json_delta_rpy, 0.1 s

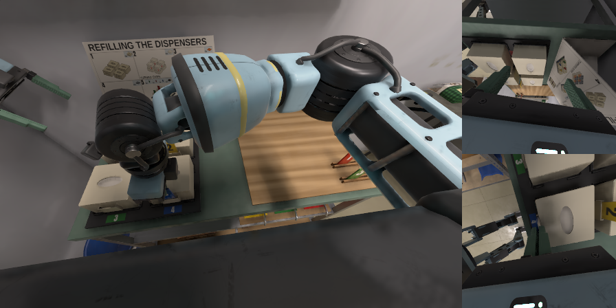R 346 134 955, 1 17 -99, 100 1 1, 3. L 592 428 1026, 0 -57 -82, 98 -15 10, 110. Base. Head -8 55. Camera 184 -10 1303, 57 -8 -82, -14 -99 0

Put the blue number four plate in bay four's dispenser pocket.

{"right": {"position": {"x": 0.1, "y": 0.0, "z": -2.9}, "grip": 0.00}}
